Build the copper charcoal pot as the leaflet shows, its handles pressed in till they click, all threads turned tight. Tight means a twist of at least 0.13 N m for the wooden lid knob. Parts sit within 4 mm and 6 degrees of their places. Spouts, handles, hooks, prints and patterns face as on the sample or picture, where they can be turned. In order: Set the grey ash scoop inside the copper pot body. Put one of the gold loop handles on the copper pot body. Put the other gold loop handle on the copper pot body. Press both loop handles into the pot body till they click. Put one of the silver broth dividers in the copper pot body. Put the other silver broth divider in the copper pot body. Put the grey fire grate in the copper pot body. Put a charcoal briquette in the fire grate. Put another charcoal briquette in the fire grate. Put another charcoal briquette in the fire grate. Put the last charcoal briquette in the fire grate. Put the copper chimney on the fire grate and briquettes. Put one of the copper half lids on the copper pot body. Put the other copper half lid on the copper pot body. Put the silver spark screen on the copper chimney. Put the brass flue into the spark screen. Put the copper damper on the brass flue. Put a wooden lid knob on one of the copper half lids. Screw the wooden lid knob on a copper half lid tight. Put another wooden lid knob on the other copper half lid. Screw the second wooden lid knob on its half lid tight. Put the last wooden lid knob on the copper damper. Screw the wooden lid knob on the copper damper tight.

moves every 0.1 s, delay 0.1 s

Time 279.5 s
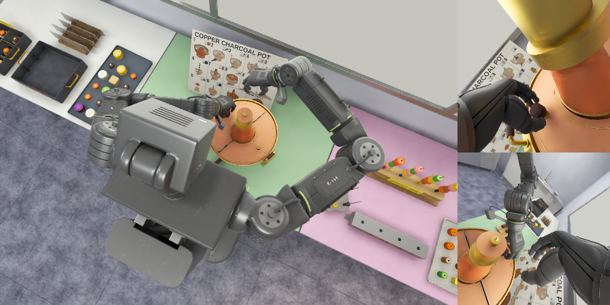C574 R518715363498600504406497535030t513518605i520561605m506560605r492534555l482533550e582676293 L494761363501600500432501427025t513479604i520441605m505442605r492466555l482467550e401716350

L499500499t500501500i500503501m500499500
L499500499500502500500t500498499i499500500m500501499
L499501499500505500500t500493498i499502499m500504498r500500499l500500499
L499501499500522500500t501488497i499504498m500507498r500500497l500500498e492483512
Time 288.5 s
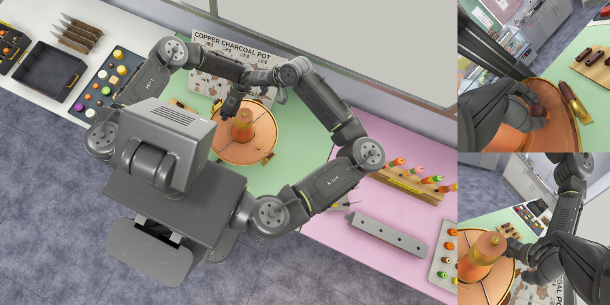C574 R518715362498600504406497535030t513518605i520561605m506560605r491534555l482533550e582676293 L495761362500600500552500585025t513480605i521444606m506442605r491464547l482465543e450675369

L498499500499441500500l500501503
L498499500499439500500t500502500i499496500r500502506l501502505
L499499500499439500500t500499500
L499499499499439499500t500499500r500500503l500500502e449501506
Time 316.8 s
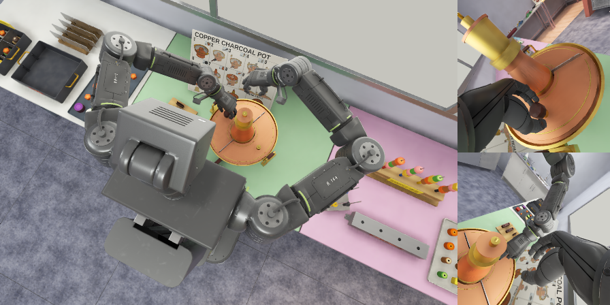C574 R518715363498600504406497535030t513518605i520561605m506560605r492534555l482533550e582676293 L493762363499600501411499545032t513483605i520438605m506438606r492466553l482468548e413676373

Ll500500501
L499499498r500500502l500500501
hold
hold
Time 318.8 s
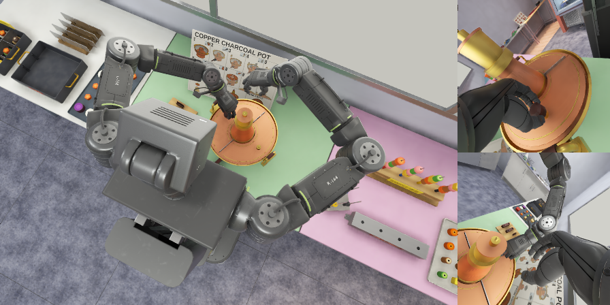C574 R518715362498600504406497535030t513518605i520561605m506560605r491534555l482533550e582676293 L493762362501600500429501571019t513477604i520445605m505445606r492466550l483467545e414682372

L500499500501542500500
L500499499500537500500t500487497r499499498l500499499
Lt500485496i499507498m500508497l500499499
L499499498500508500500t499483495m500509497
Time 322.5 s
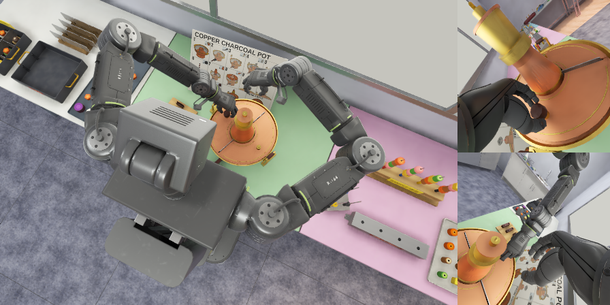C574 R518715363498600504406497535030t513518605i520561605m506560605r491534555l482533550e582676293 L493761362501600500404501529031t513483605i520439605m506439605r492466555l482467550e418666375

Lt500495500
L499499498500502500500t500495500i500505500m500506500e492510499
Lt500498499i500501500m500502499e491513499
L499500499t500491498i500503499m500504498r500500499l500500499e487517498
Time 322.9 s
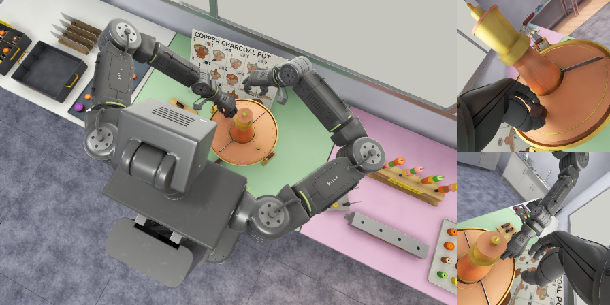C574 R518715363498600504406497535030t513518605i520561605m506560605r491534555l482533550e582676293 L494761362501600500405501530023t513479605i520444606m506444606r492466555l482467550e417667374

L499501499501505500500t501484495i499506498m499507496r500500497l500500498e487520497
L499501499501518501500t501481494i499508497m499509496l501500498e484534494
L499501499501533501500l501500498
L499499498500539500500i499509498r500500498l501499498
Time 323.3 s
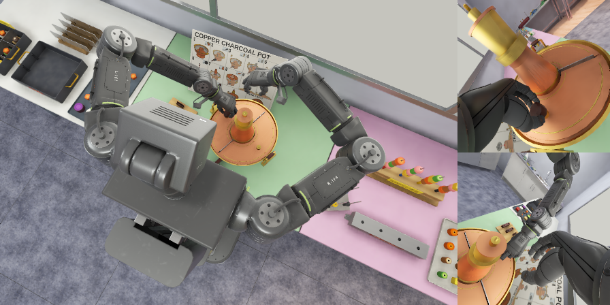C574 R518715362498600504406497535030t513518605i520561605m506560605r491534555l482533550e582676293 L493762363500600501408499540019t514477604i520444605m505445605r492466553l482467548e414672374

L499499498499530499500r500500498
L500498498t498485496r500500498l500500498
L500498498500506499500t496490497i499504499m501506498r500500498l500500498
Lt496488497i499505499m501507498r500500498
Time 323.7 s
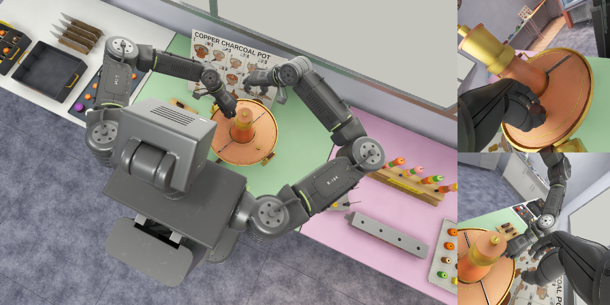C574 R518715363498600504406497535030t513518605i520561605m506560605r491534555l482533550e582676293 L493762362500600500425500566018t516476604i520446605m504445605r492466550l482467545e413682372

Lt496486496i499506498m501508497r500500498l500500498
L500499499500501500500t496484495i499507498m500509497r500499498l500499498
L500500499500511500500
L500500499500525500500i499506498
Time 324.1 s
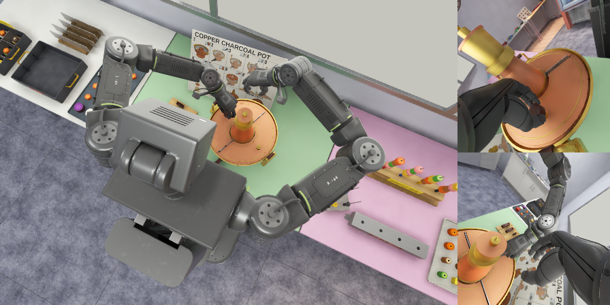C574 R518715363498600504406497535030t513518605i520561605m506560605r491534555l482533550e582676293 L493762362501600500426501567018t515476604i520446605m505445605r492466548l482466543e413682372

L500499499500528500500t496484495r499499499l500499499
hold
L501499498500509500500
Lt493484495r500499500
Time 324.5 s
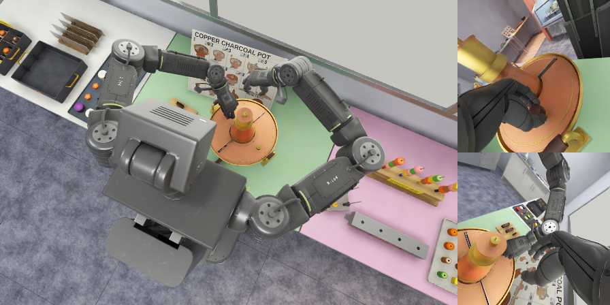C574 R518715363498600504406497535030t513518605i520561605m506560605r491534555l482533550e582676293 L493762363501600500445501583018t517477604i520446605m505446605r491465547l482465542e418684372

L500499498
hold
L500499499500503500500t492483494
L500499499501512500500
L501499499501518500500
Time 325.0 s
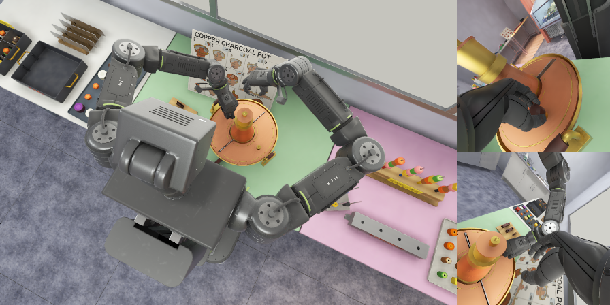C574 R518715363498600504406497535030t513518605i520561605m506560605r491534555l482533550e582676293 L493762362501600500447501585018t516477604i520446605m505445605r492464547l482465542e418685372

L501499499500517500500
Lt491483494i500504499
L501499499500504500500
hold
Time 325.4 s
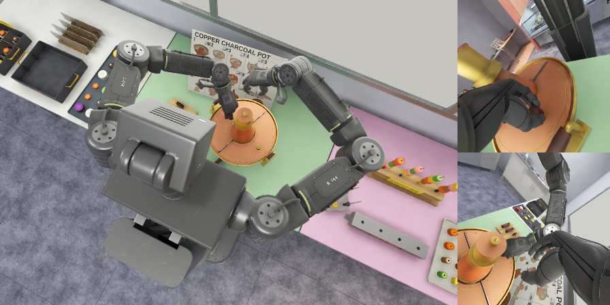C574 R518715363498600504406497535030t513518605i520561605m506560605r491534555l482533550e582676293 L493762362501600500460501592016t514476604i519449604m505445605r492464547l482465542e421685371

L502499499t493485495i499500500m500510496
Lt495487495i499500500
Lt497494498i500499500m500504498
L502498499500499500500t500501500i501500500m499500500
L503498500i501499500m499499500
L505498500501497500500t499501500i500498500m500498500
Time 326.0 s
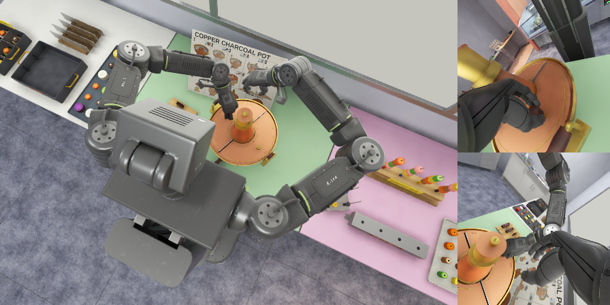C574 R518715363498600504406497535030t513518605i520561605m506560605r491534555l482533550e582676293 L493762362501600500461501592017t514476604i520449604m506444605r492464547l482465542e422685371

L504498500501484500500t498501500i500498500m500497500e493496501
L503498500501464500500t498503500i500497500m500496500e479491502
L500499500500447500500i500497500
L499499500500439500500t499501499m500498500e472478503
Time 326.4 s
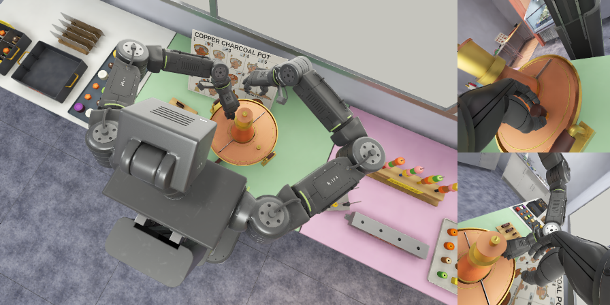C574 R518715363498600504406497535030t513518605i520561605m506560605r491534555l482533550e582676293 L494761363500600501447500585025t514480604i520445604m505441606r492464547l482465542e419684372

L499498499499451499500
L500497498499470498500
L500498497i500501500
hold
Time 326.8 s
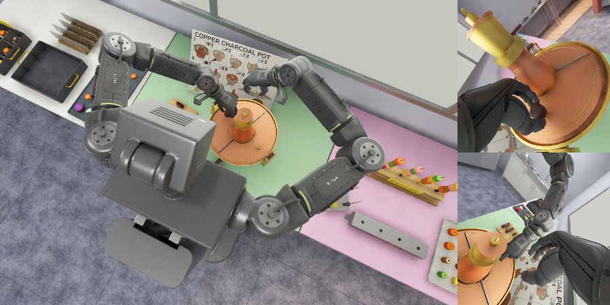C574 R518715362498600504406497535030t513518605i520561605m506560605r491534555l482533550e582676293 L494761363500600501409500542028t513481604i520443604m505439606r492464547l482465542e412677373

Lt500500501i500499501r500502502l500501503
Lt500501501i500497501r500503503
Lt499498501i500501501m500505500r500502508l501502507
L499500499500501500500t499495500i500504500
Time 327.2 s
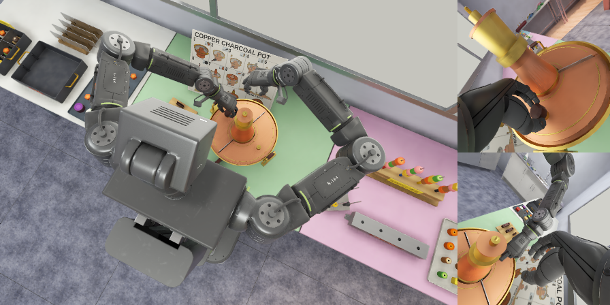C574 R518715363498600504406497535030t513518605i520561605m506560605r491534555l482533550e582676293 L494761363501600500408500540029t513482604i520442605m505439606r492466549l482466544e411677373

L499500499i500505500m500506500
L499500499500502500500t500495500i500506500m500506500
Lt501495499i499503499m500503498
L499500499500502500500t501486496i498506498m500507497r500500498l500500498
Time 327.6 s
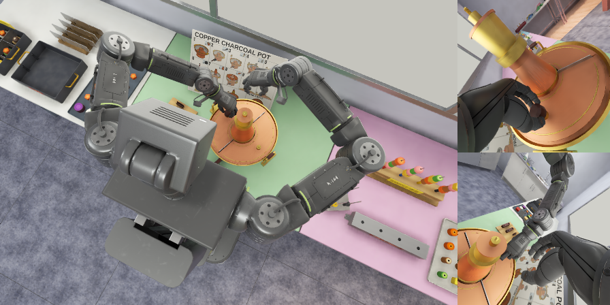C574 R518715362498600504406497535030t513518605i520561605m506560605r491534555l482533550e582676293 L494761363501600500409501541022t512479605i521446606m505444606r492466555l482467550e411677373

L499501499500508500500t502478492i498509496m500510495
L499501499501528501500t502478493i498510497r500500497
L499500499500542500500t502478493i499511497m499512496l501500498e518519498
L500499498500537500500r500500498
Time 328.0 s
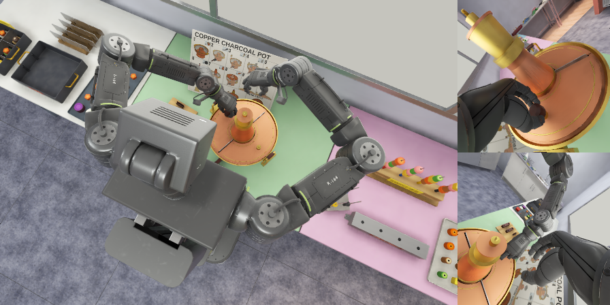C574 R518715363498600504406497535030t513518605i520561605m506560605r491534555l482533550e582676293 L494762363500600501413500550019t513476604i520446605m505444605r492467553l482467548e412680372

L501498498499522499500t500480493m500512496r500500498l501500498
Lt498480493r500500498l500500498
hold
Lt495480493m500510496r500500498l500500498
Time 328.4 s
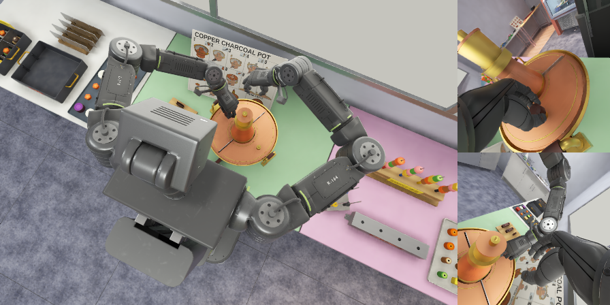C574 R518715363498600504406497535030t513518605i520561605m506560605r491534555l482533550e582676293 L494762363501600500434501575017t517476604i520447605m505446605r492467551l483467546e416683372

hold
L499499499500511500500
L500499499501525500500
L500499499500528500500t494480493i498509497r500499499l500499499
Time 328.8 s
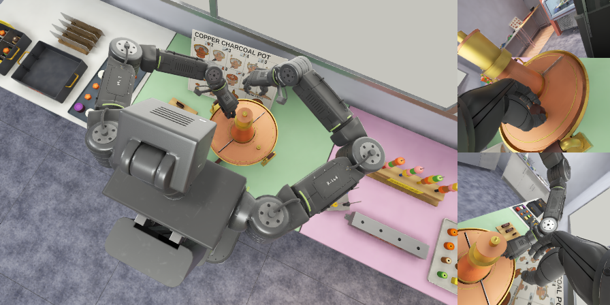C574 R518715363498600504406497535030t513518605i520561605m506560605r491534555l482533550e582676293 L494762363501600500435501576017t517476604i520448605m505446605r492467549l482467544e416683372

hold
L501499499500509500500t493480492i498506497
hold
Lt493480492i500503499m499511495r499499499l500499500
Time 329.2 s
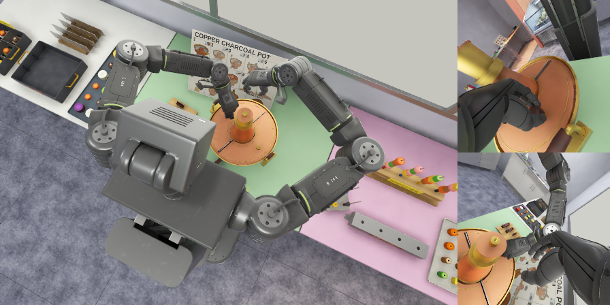C574 R518715363498600504406497535030t513518605i520561605m506560605r491534555l482533550e582676293 L493762363501600500456501590014t515475604i519451604m505446605r492466548l482466543e421685372

hold
L503499499500503500500
L503499499501511500500
L502499499501518500500
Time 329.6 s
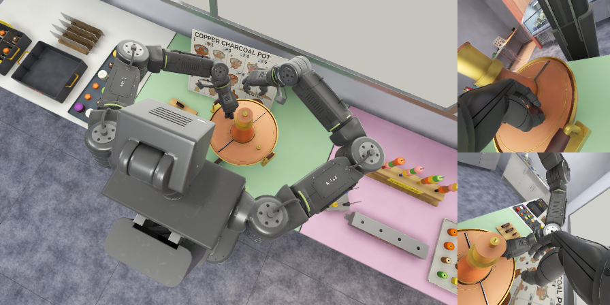C574 R518715363498600504406497535030t513518605i520561605m506560605r492534555l482533550e582676293 L493762363501600500460501591013t515474604i520452604m505445605r491465547l482465543e422685372

L502500499501516500500t493482493m500512494r500499499
hold
hold
Lt493484494i499504498m500512495
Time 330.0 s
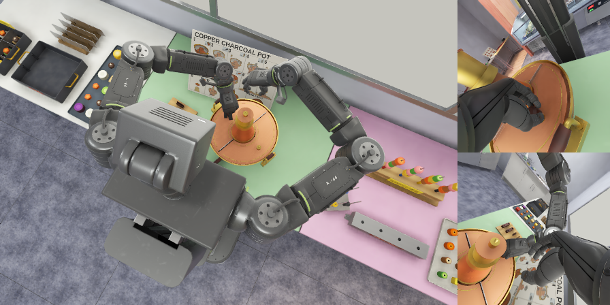C574 R518715363498600504406497535030t513518605i520561605m506560605r491534555l482533550e582676293 L493762363501600500473500596011t512473603i519454603m505445605r491464547l482465543e425686371

hold
Lt496487495i499502499m500511496
L501498498500499500500t498494498i500499500m500505498
Lt501500500i501498501m500499500
L504498500500498501500t500501500i501497501e506497500
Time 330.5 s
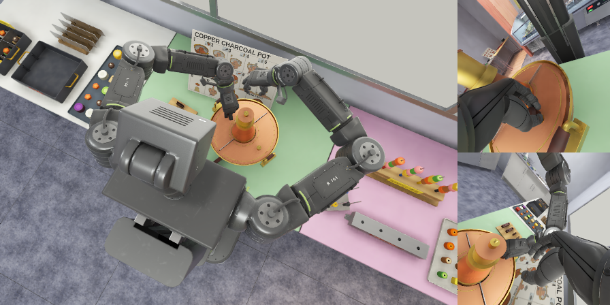C574 R518715363498600504406497535030t513518605i520561605m506560605r491534555l482533550e582676293 L493762363501600500472500596011t512474603i519456602m505445605r491464547l482465543e425686371

L508498501500498500500t500501500i501497501m500498500
L509498501500483500500t499501500i500496501m500498500
L507499501501463500500t498502499i500496500m500496499e480495502
L503499500501445500500t496504500i500491501m500496500r500500503l500500501e465490503
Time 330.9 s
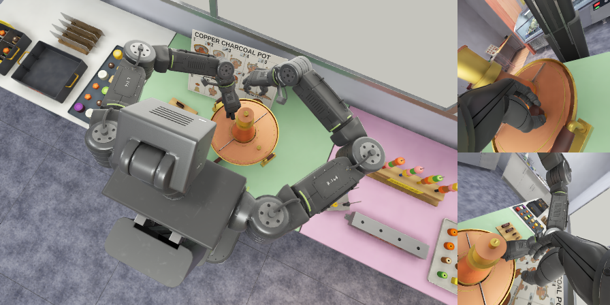C574 R518715363498600504406497535030t513518605i520561605m506560605r491534555l482533550e582676293 L495761363501600500464500593020t515478604i520449604m505442605r491464547l482465543e426685371

L501499501500436500500t496504500i500489501r500501503l500502504
L500498499499448499500t497503500i499489501r500502506l500501503
Lt500502500i500496500r500500504
Lr500500503l501501503
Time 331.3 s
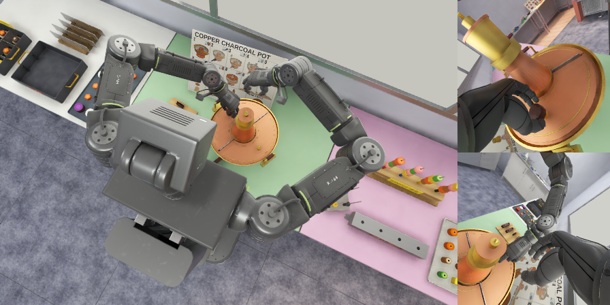C574 R518715363498600504406497535030t513518605i520561605m506560605r491534555l482533550e582676293 L496761364500600501416499554032t511483604i520438605m505439605r491466551l481466546e415681372

L500499498500497499500t501500500i500502500r500500502
Lr500500502
Ll500500501
L499499499500500500500r500500501l500500501
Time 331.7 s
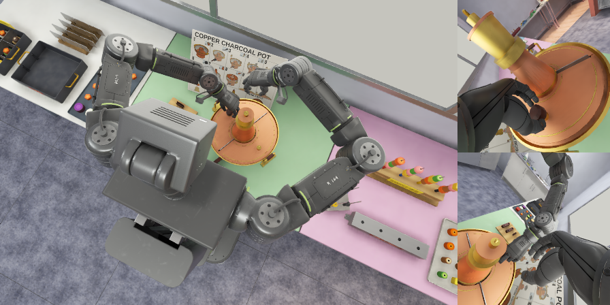C574 R518715363498600504406497535030t513518605i520561605m506560605r492534555l482533550e582676293 L496761364501600500413501549032t512483604i520439605m505439605r491465555l482468549e413679372

Lt500497500i500502500m500503500r500501501
L499499500t500496500i500504500m500505500
L499500500500501500500
L499500500t500497500i500503500m500505500
L499500499500502500500t500502500i500503500m500505500
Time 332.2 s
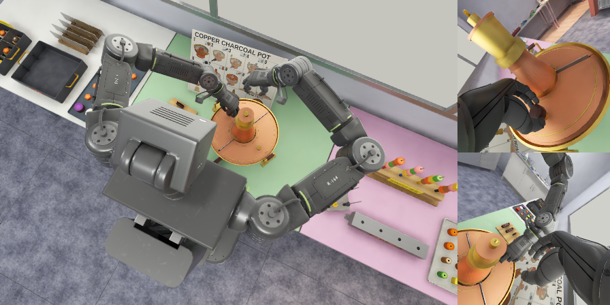C574 R518715363498600504406497535030t513518605i520561605m506560605r491534555l482533550e582676293 L496761364501600500413500549025t512480604i520443605m505443605r491466556l482468550e413680372

L499500499i500503500m501500500
L498501499500508500500i500503500
L498501499501528500500i500503500e513513498
L499500499500543500500i500500501m500501499
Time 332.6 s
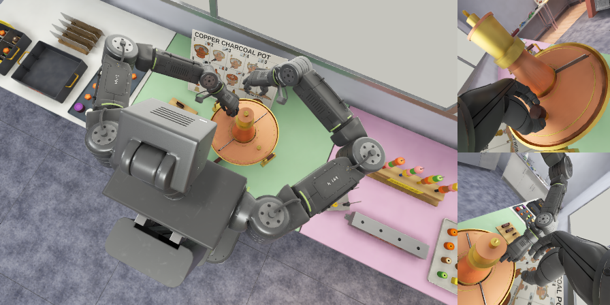C574 R518715362498600504406497535030t513518605i520561605m506560605r491534555l482533550e582676293 L496761364501600500414500551025t512482604i520445605m506443605r491466556l482468550e413680372

L500499499500537500500t501491499i500503499m499506498r500500499
L501499498499522500500t502482496i499507498m499509497r500500497l501499498
L500499498t502478493i499510496m499511496
Lt501480494
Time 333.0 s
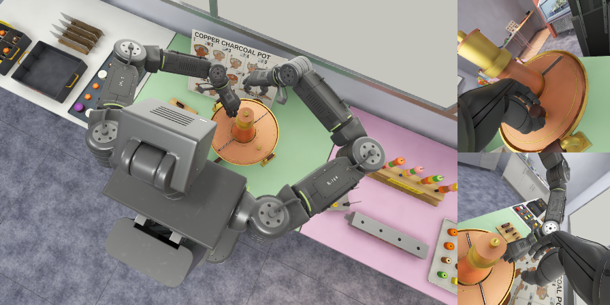C574 R518715363498600504406497535030t513518605i520561605m506560605r491534555l482533550e582676293 L496762364500600500441501581020t513478604i520447605m505446604r492466554l482467549e419685372

Lt500480494i498510497m500511496r500500498l500500498
Lr500500498
L499499499501510500500r500500498l500500498
L499499499501523500500e520501500
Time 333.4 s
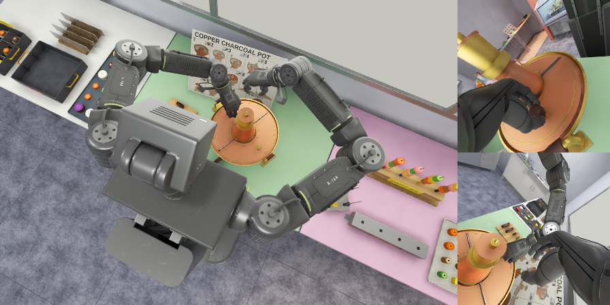C574 R518715363498600504406497535030t513518605i520561605m506560605r491534555l482533550e582676293 L496762364500600500442500581019t514478604i519448605m505446605r492466551l482467546e420685372

L500499499500526500500r500500498l500499498
L500499499500518500500
Lt495479493m500509496r500499498l500499498
hold
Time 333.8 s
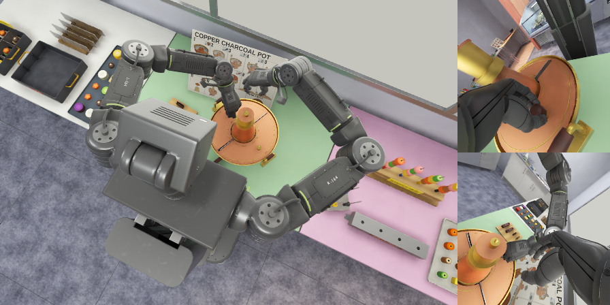C574 R518715363498600504406497535030t513518605i520561605m506560605r491534555l482533550e582676293 L496762364500600500461500592019t518478604i519447605m505448605r492466550l482466545e425685372

hold
Lt496482494i500509497m500507497r500499499
L500498499500500500500t496491498i500504499m500503499
L500498499500499500500t500501500i499500500m500499500r500500501
L500498500500496500500i499499500r500501501
L499498500500479500500t500502500i499498500m500498500
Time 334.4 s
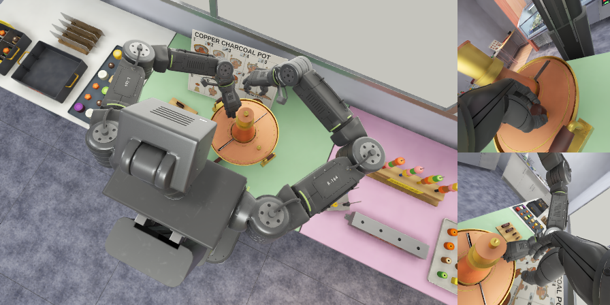C574 R518715363498600504406497535030t513518605i520561605m506560605r491534555l482533550e582676293 L496762364500600500462500592021t519480604i519446605m505447605r492465548l482466543e425685372

L499499500500461500500t500502500i500498500m500498500e473492502
L498499499500446500500t500503500i500496500m500496500
L498499499500443499500t497503500i501495500m500494500r500500502l500500502
L499498498499457498500t496501500r500502503l500501503
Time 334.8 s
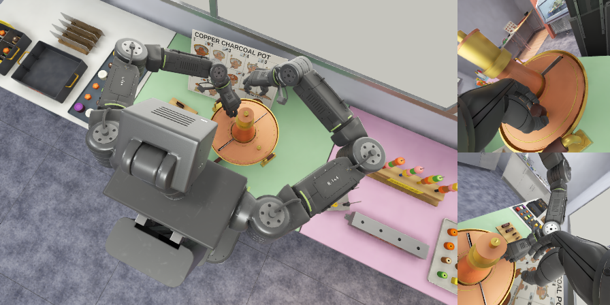C574 R518715363498600504406497535030t513518605i520561605m506560605r491534555l482533550e582676293 L496762364499600501427499569027t518482604i519443605m505443605r492466549l482466543e415681372

Lt495500500m501497500r500500505l501502503
Ll501501504
L501499499500498500500i500499500r500499503
L500499499
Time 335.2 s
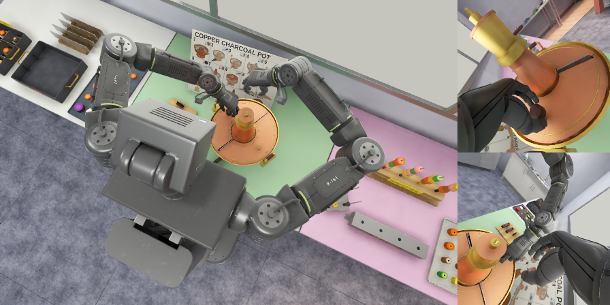C574 R518715362498600504406497535030t513518605i520561605m506560605r491534555l482533550e582676293 L496761364501600500411501545031t513483604i520439605m505439605r492466554l482467548e413679372

Lr500500501l500500502
hold
Lt499495500i500505500m500505500
L500499500500501500500
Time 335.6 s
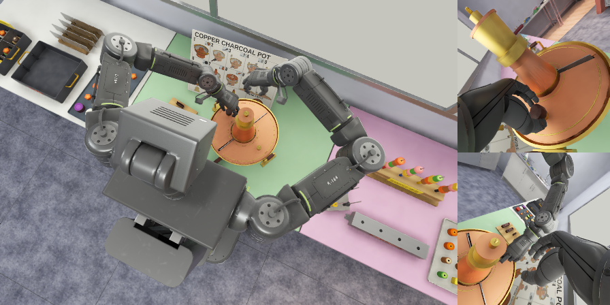C574 R518715363498600504406497535030t513518605i520561605m506560605r491534555l482533550e582676293 L496761364501600500411501545030t513482604i520440606m506440605r492466555l482467550e413678373

Li500506500m500505500
L501500500t500501500i500506500m500505500
L501500499500501500500t500501500i500506500m499500500
L500500499500502500500t500494499i500503499m500502499
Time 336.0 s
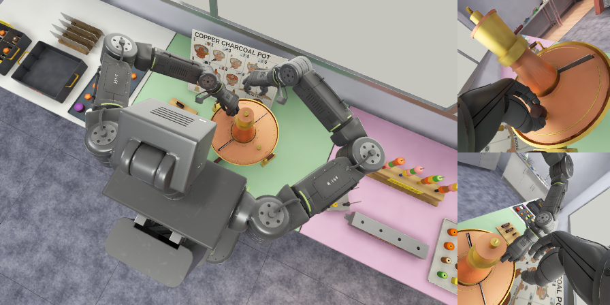C574 R518715363498600504406497535030t513518605i520561605m506560605r491534555l482533550e582676293 L496761364501600500411501546024t513481605i520445606m506444606r492466555l482467550e413679373

L499501500501514500500t501482495i499505497m500505497r500500498l500500498
L499501500501535500500t502477494i499507497m500508497e517515498
L500500499500543500500t501483496i499507498m500506498r500500497l501500498
L501498498499533500500t501483495i499508498m499509497l501500498
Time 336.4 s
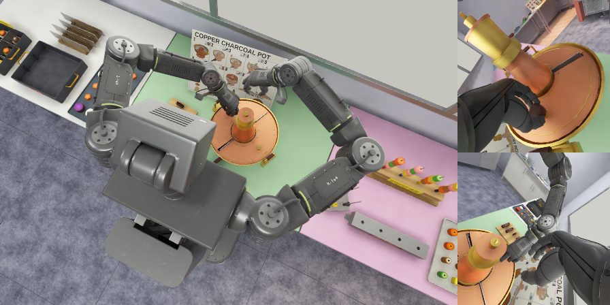C574 R518715362498600504406497535030t513518605i520561605m506560605r491534555l482533550e582676293 L496762365500600501422500563019t514477604i520446605m505445605r492466553l482467548e414681372

Lt499482494i498510497m499510496r500500498
Lt498480492i498510496m500511495r500500498l500500498
Lt498477491i498511496m500512495r500500498l500500498
Lr500500498
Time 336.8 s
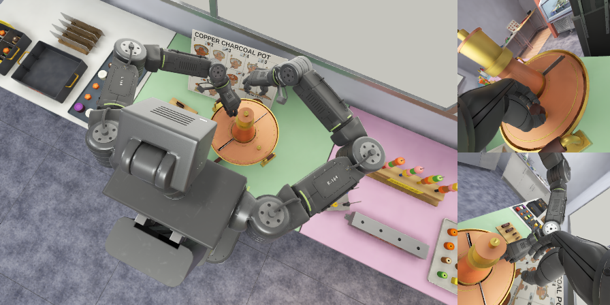C574 R518715363498600504406497535030t513518605i520561605m506560605r491534555l482533550e582676293 L496762364500600500438501578017t516476604i519447605m505446605r492466551l483467546e419684372

Lt497478491r500500498l500500498
Lr500499498
L500499499501503500500
L501499500501508500500
L502499500501514500500t496478492r499499499l500499499
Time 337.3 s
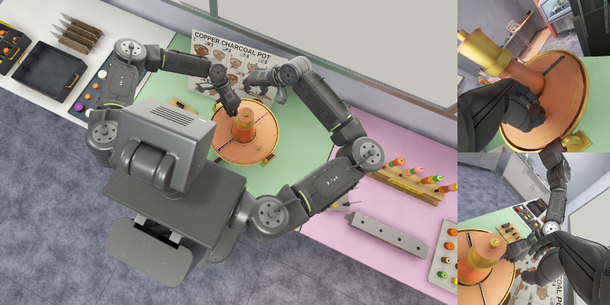C574 R518715363498600504406497535030t513518605i520561605m506560605r491534555l482533550e582676293 L496762364500600500439500579017t516476604i519447605m504446605r492466548l482467544e419684372

L502499500500519500500
L501499499500518500500
Lt493477491r500499499l500499499
L501499498500506500500
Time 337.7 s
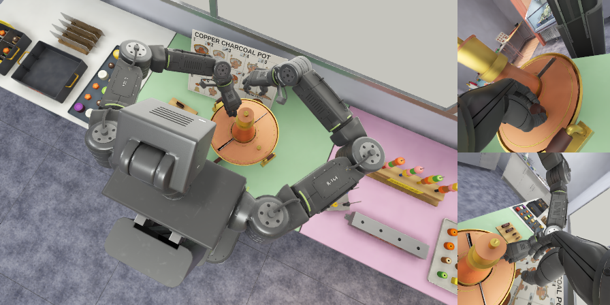C574 R518715363498600504406497535030t513518605i520561605m506560605r491534555l482533550e582676293 L496762365500600500455500589016t519476604i519447605m504447604r491465547l482466543e424685372

Lt490478491m501510495
hold
Lt489477491
Lt496484495i500508498m500508497
L500499499500500500500t496494498i500503499m500503499
L500499499500498500500t500501500i500499500m500499500
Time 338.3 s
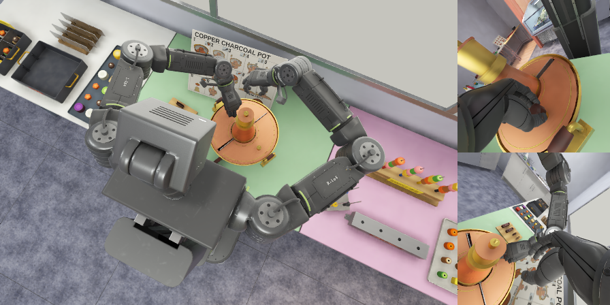C574 R518715363498600504406497535030t513518605i520561605m506560605r491534555l482533550e582676293 L496762365500600500456500590017t519476604i520447605m505447605r492464547l482465542e424685371

L500499499500496500500t499501500i499498500
L500498499500494500500t499501500i499498500m500498500
Lt499501500i500498500m500498500
Lt499503500i500496500m500496500
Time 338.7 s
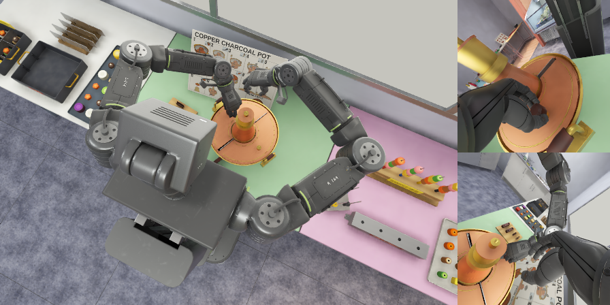C574 R518715363498600504406497535030t513518605i520561605m506560605r491534555l482533550e582676293 L496761365500600500452500588023t519480604i519444605m505444605r492464547l482465542e423685372

hold
Lt499503500i500498500
Lt498501500m500498500r500500501l500500501
Lt496500500i500499500r500503503l500502504
Lt494496500i501504500m500504500r500502509l501502507
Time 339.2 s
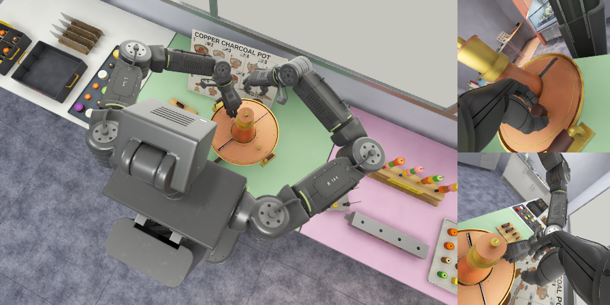C574 R518715362498600504406497535030t513518605i520561605m506560605r491534555l482533550e582676293 L496761365500600500451500587029t518482604i519441605m505441605r492464547l482465543e423685372

L498500499
Lt498496500
Lt499502500i500504500m500504500
Lt500502500i500504500m501499500
